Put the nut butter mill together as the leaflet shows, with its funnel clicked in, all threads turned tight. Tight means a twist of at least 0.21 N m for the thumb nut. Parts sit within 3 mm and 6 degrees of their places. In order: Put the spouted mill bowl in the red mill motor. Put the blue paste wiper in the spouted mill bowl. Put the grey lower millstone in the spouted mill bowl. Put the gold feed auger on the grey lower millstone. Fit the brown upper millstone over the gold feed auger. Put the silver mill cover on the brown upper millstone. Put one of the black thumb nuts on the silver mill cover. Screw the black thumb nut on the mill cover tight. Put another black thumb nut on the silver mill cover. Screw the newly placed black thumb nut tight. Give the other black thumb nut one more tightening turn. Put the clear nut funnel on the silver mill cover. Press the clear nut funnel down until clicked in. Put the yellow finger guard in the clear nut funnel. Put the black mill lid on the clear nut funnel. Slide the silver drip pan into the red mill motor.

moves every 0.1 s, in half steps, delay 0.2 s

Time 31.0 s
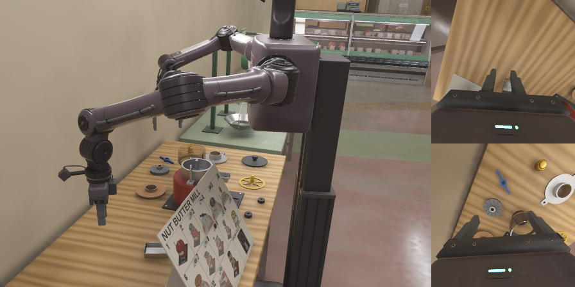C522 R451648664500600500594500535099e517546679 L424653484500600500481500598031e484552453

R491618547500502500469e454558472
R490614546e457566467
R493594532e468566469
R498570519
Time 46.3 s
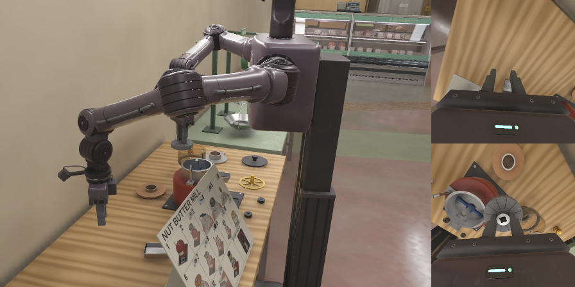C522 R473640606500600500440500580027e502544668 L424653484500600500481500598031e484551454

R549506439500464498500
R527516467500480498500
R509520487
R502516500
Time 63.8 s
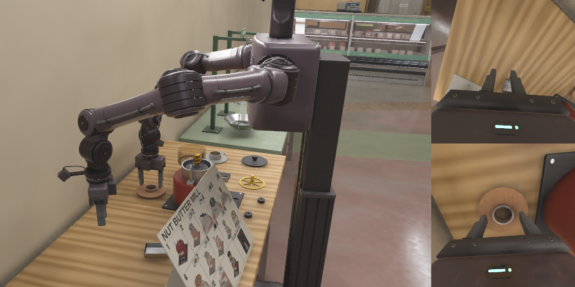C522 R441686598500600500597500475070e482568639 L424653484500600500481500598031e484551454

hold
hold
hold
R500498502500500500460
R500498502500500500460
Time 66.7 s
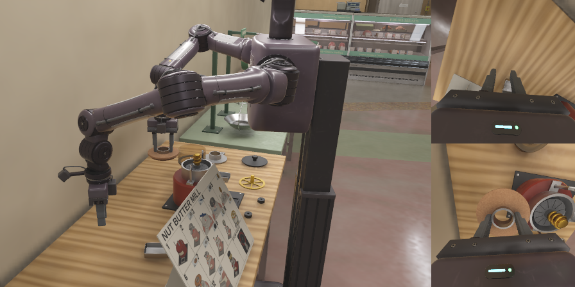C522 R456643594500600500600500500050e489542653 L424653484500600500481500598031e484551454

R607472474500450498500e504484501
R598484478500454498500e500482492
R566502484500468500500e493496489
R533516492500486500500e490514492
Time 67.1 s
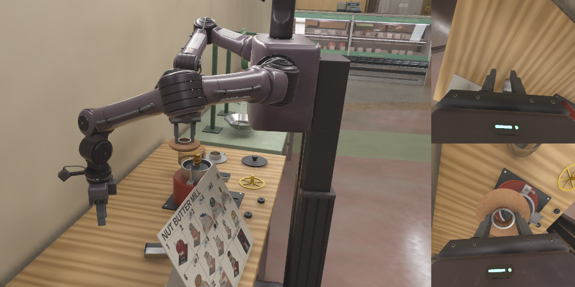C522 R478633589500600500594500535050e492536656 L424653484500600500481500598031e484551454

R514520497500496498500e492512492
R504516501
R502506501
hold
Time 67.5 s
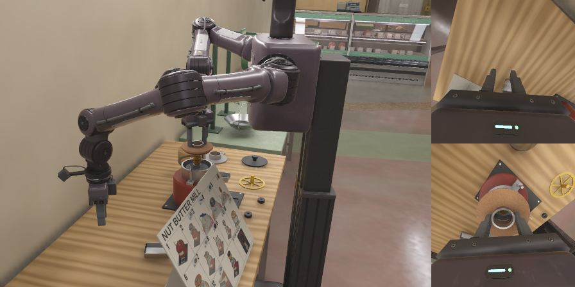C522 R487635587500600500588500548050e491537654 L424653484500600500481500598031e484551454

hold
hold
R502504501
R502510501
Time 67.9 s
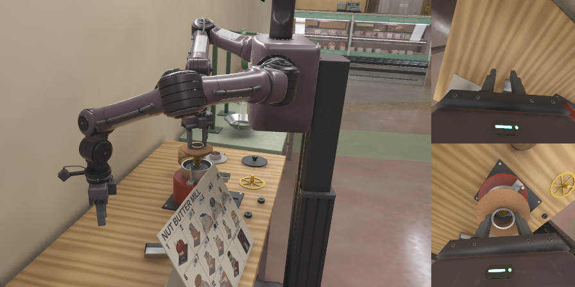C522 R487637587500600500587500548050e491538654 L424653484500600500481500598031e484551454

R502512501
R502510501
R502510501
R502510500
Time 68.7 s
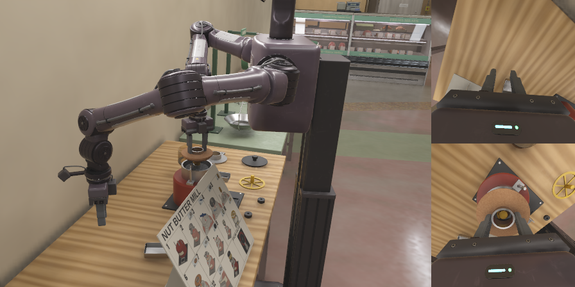C522 R487641587500600500587500548050e489541653 L424653484500600500481500598031e484551454

R504532501
R504540501
R502536501
R502528501
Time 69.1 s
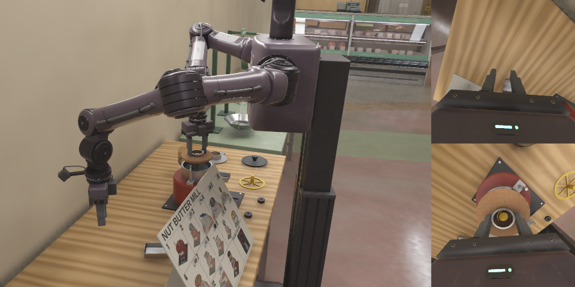C522 R487645587500600500588500548050e488543652 L424653484500600500481500598031e484551454

R504520501
R502508501
hold
hold
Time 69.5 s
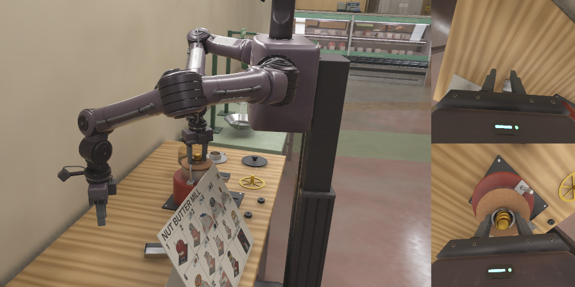C522 R487652587500600500587500548050e487548651 L424653484500600500481500598031e484551454

hold
R502500500500500502521
hold
hold
hold
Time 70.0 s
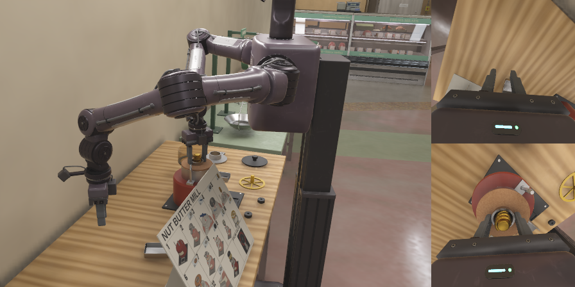C522 R487653587500600500587500549050e487548651 L424653484500600500481500598031e484551454

hold
hold
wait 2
R502466501
R502432501e513454509
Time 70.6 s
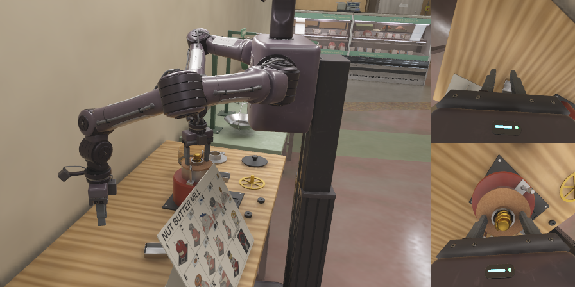C522 R487653587500600500587500548071e487548651 L424653484500600500481500598031e484551454

R502422501
R502432501
R503460503
hold
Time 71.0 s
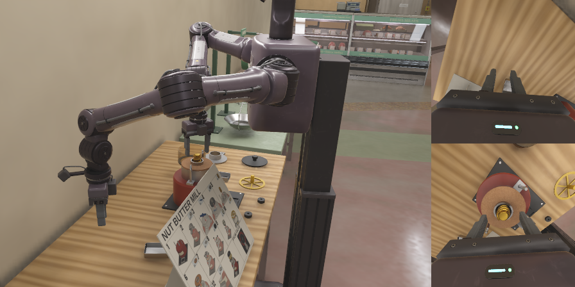C522 R487641587499600500587501549071e489540653 L424653484500600500481500598031e484551454

hold
hold
R502500500 B499500499
B492499494
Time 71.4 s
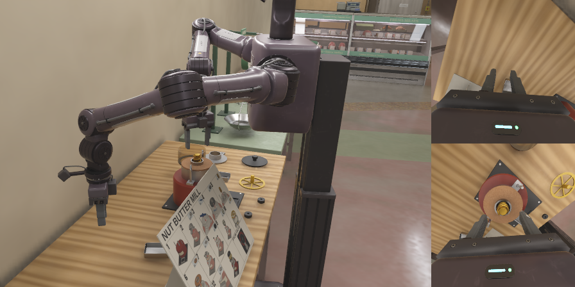C522 R487636587499600500587500548071e491538654 L424653484500600500481500598031e484551454

B478497485
B463496475
B452495467
B446494463
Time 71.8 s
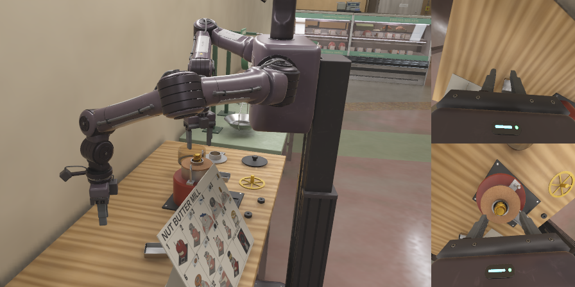C522 R489637588500600500588500547071e497538655 L425654486501600500482500598031e486551455

B444493462
B448494464
B457496469
B469497478
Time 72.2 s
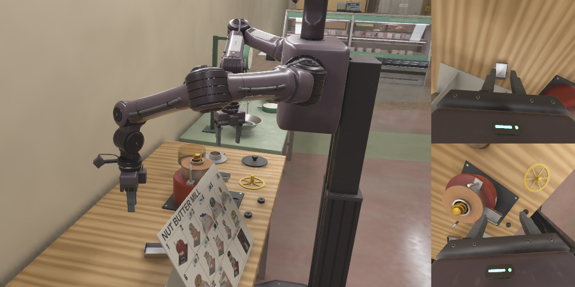C522 R520636597499600500593501537071e531538663 L444652504500600500494500600031e499551465

B484498488
hold
hold
hold
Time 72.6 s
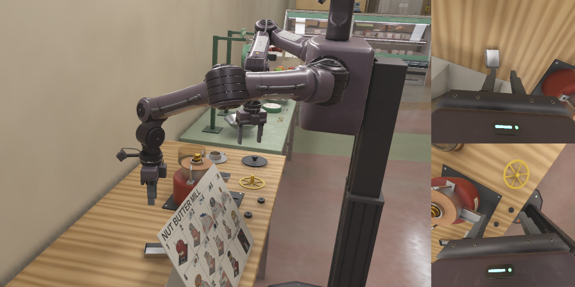C522 R537636601499600500595501530071e554538665 L455653513500600500501500600031e507551472

hold
hold
hold
hold
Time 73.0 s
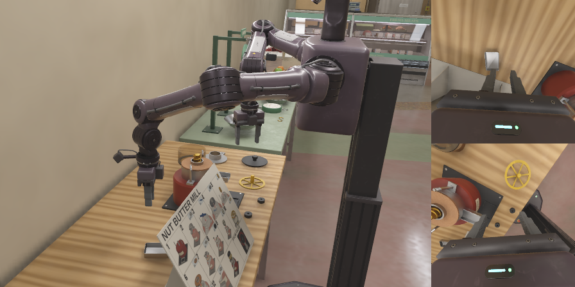C522 R535637601500600500595500530071e553538665 L453654513501600500501500600031e507551471

hold
hold
hold
R497504521500508500510
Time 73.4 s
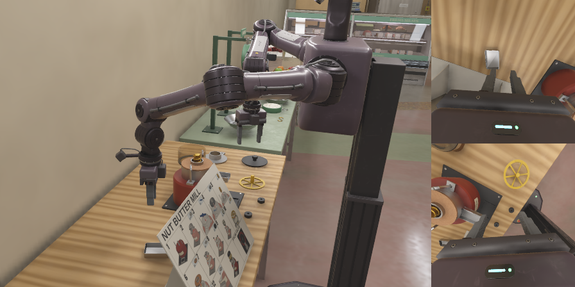C522 R537636600499600500595500530071e553538665 L455653513500600500501500600031e507551471

R489512547500516500500
R478528575500524500500
R471542593500532500500
R466546602500536500500
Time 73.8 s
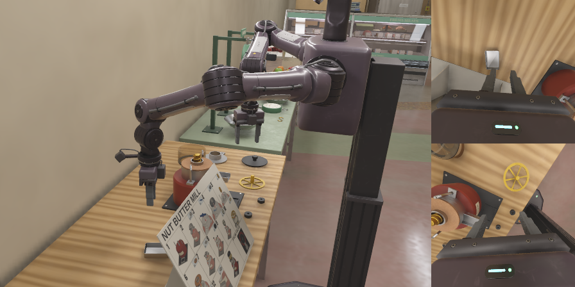C522 R535638605500600500597500524071e557539669 L454653512500600500501500600031e507551471

R466546602501536502500e546522532
R467546599501536502500e538518524
R468546597500536500500e528526518
R466546598500534500500e522538514
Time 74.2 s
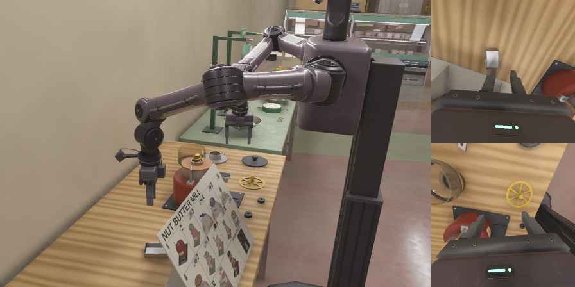C522 R527648627500600500600500498081e568545678 L454653513500600500501500600031e507551471

R467546599501534502500
R468546601501536502500
R467544599501536502500
R466544598501534502500
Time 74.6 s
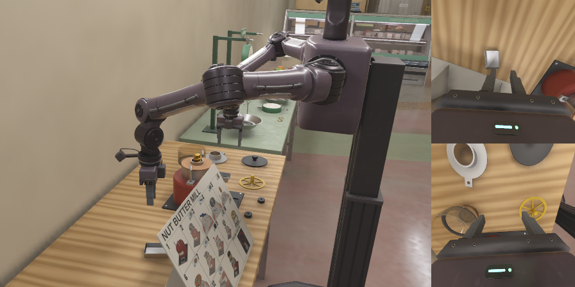C522 R520658649500600500596500472081e575551681 L454653513500600500501500600031e507551471

R465544596500534500500
R465544596500534500500
R467544590501534502500
R477544568501526502500
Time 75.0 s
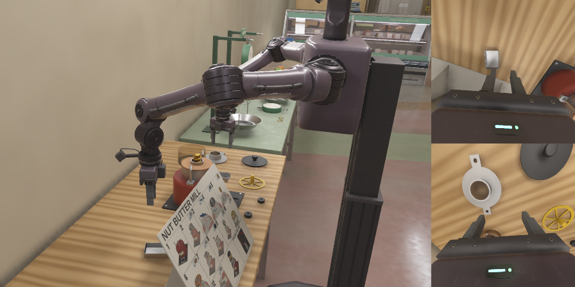C522 R512669671501600500585499447081e573557681 L454653513500600500501500600031e507551471

R486540542501514502500
R495522518503506501500
hold
hold
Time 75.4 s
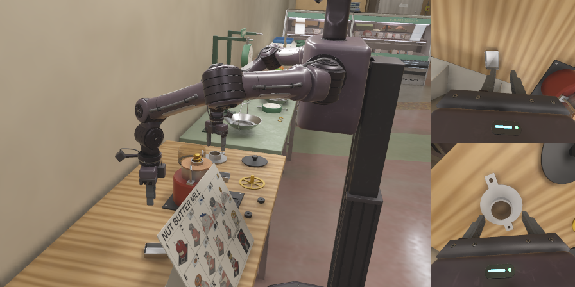C522 R507678686500600499574499432081e566565676 L454653513500600500501500600031e507551471

R504498498
hold
hold
hold
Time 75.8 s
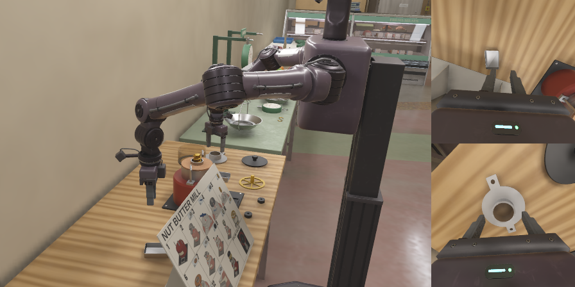C522 R506680687500600500573500431081e566565676 L454653513500600500501500600031e507551471

R501498497
hold
hold
R504498498
hold
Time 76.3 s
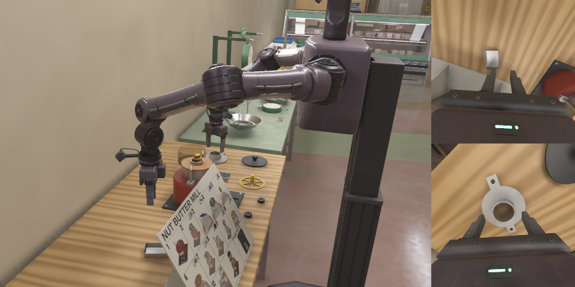C522 R506680687500600500573500431081e566565676 L454653513500600500501500600031e507551471

R504510498
R504534498498500501500
R504548498
R501544497e474528477
R502528499
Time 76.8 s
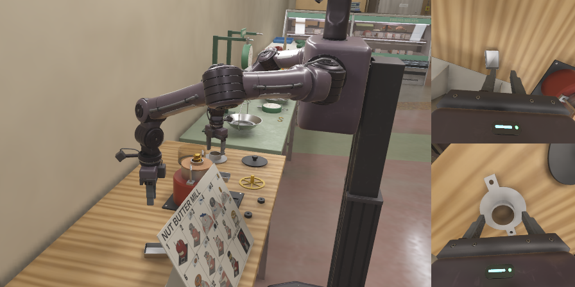C522 R506685687500600499573500431081e565568675 L454653513500600500501500600031e507551471

R502510499
hold
hold
hold
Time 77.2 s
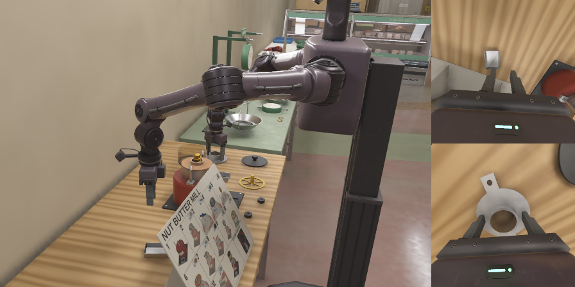C522 R506691687500600499573500431081e562571672 L454653513500600500501500600031e507551471

R502498499500500500460
R502498499500500500460
R504498498500500500460
hold
hold
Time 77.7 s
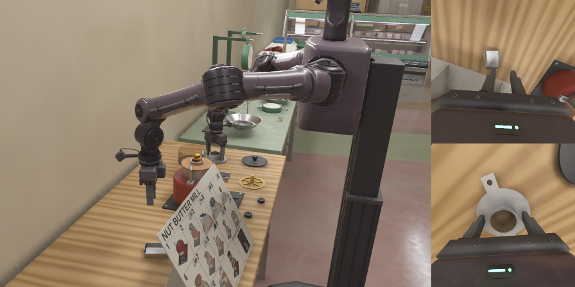C522 R506691687500600499573500431081e562572672 L454653513500600500501500600031e507551471

R502496499500500500460
R502496499500500500490
R502496499500500500490
R501496497500500500490
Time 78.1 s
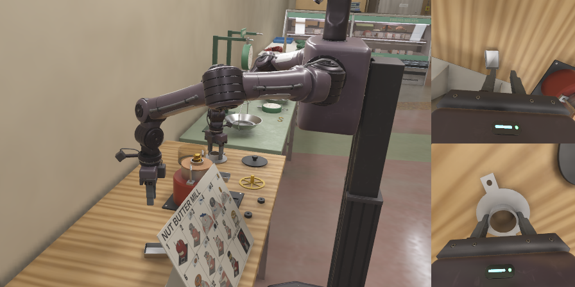C522 R506691687500600499573500431059e562571672 L454653513500600500501500600031e507551471

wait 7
R504494498
hold
hold
hold
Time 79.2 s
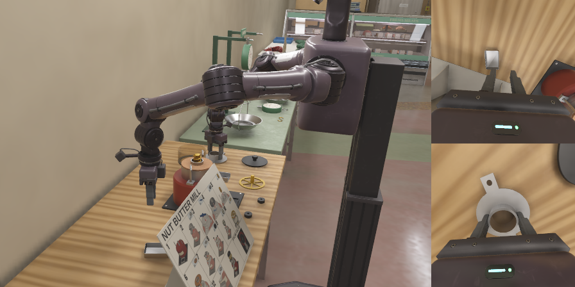C522 R506691687500600499573499431059e562571672 L454653513500600500501500600031e507551471

R503462496
R501426493
R498398486
R499386474500498500500
R494384459
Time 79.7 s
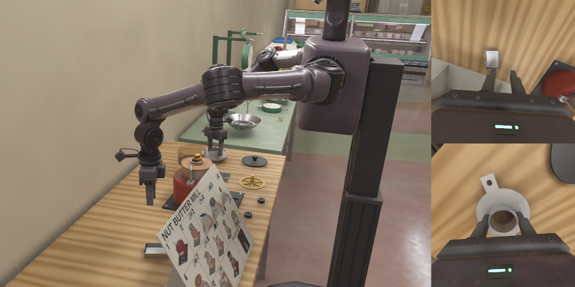C522 R506683686500600499573500431059e565566675 L454653513500600500501500600031e507551471

R491394443500496500500e507448506
R487410420500494500500
R484428404499494498500
R480444392499494498500
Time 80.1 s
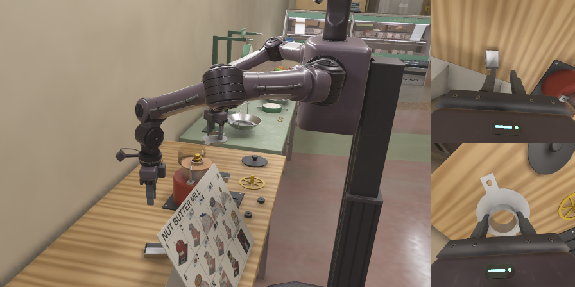C522 R504659678499600500574500433059e571554680 L455653513500600500501500600031e507551471

R480454386500492500500
R480460383500492500500e449482467
R481462385500492500500
R481462385500492500500e443472454
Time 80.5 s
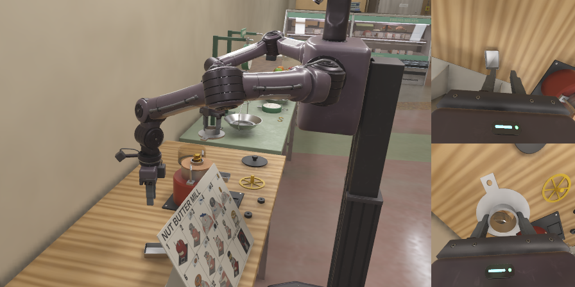C522 R501648658500600500577500436059e566549677 L454653513500600500501500600031e507551471

R481462385498494501500e442472448
R480466386498494501500e441476440
R480474383500492500500e436474426
R480480383500492500500e441476422
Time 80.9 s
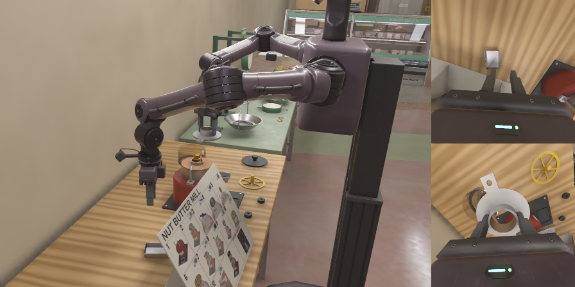C522 R495639630500600500580500441059e554543667 L454653513500600500501500600031e507551471

R481484385498492501500e444494418
R480486386498492501500e450502417
R483490393500494500500e456504415
R489502425500496500500e469508435
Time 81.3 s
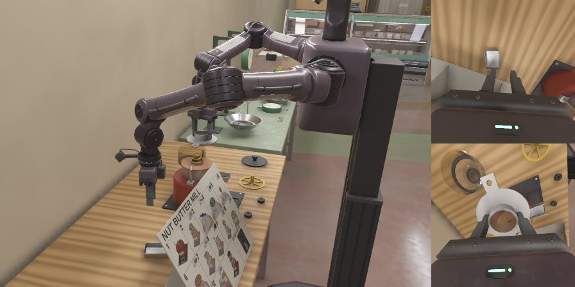C522 R490634604500600500584500446059e542539651 L454653513500600500501500600031e507551471

R497514461498496501500
R501518488
R502514504
R503508505
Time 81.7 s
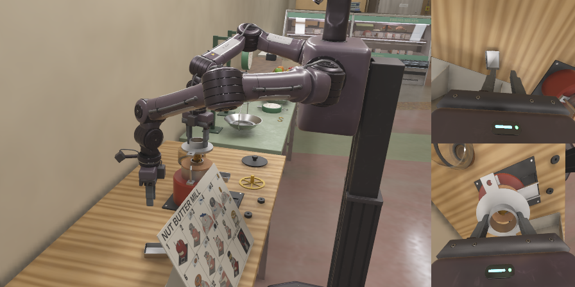C522 R487635587501600500586499449059e535540638 L454653512500600500501500600031e507551471

hold
hold
hold
R503496501
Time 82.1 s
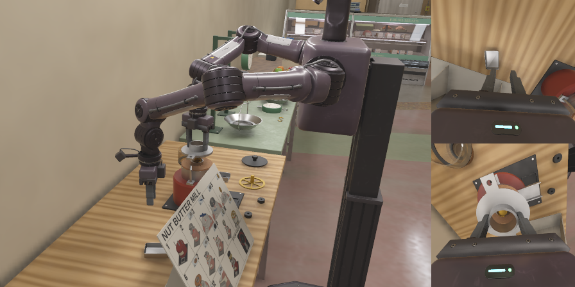C522 R487638586500600499586499449059e535542638 L454653513500600500501500600031e507551471

hold
R504498505
R504498505
hold
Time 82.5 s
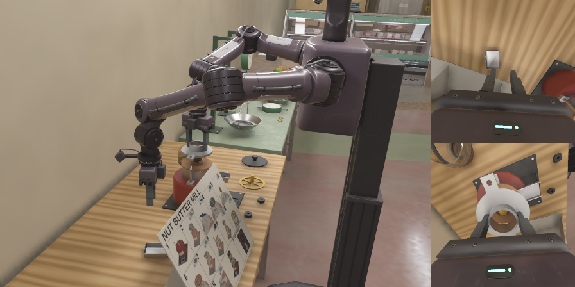C522 R487638586500600499586499449059e534542638 L454653513500600500501500600031e507551471

hold
R504506503
R504516503
R504522503
